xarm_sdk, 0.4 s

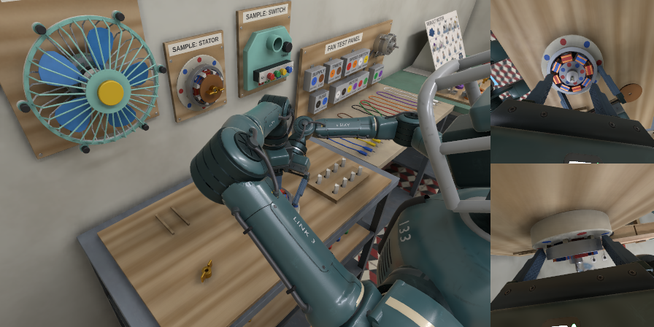R 473 -34 59, -25 78 -58, -95 -31 0, 108. L 463 -2 121, 0 0 -100, 87 -50 0, 70. Base. Camera 39 463 642, 60 -54 -59, -67 -74 -1
right.set_servo_cartesian([473.1, -34.1, 59.0, -179.8, 54.7, -71.9])
right.set_gripper_position(833)
left.set_servo_cartesian([462.8, -1.6, 121.0, -179.9, 0.3, 59.9])
left.set_gripper_position(542)
base.move(0.0, 0.0, 0.0)

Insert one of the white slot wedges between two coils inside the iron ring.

right.set_servo_cartesian([480.3, -58.2, 89.7, -180.3, 43.1, -72.1])
right.set_gripper_position(850)
left.set_servo_cartesian([462.7, -1.2, 121.0, -179.9, 0.3, 60.0])
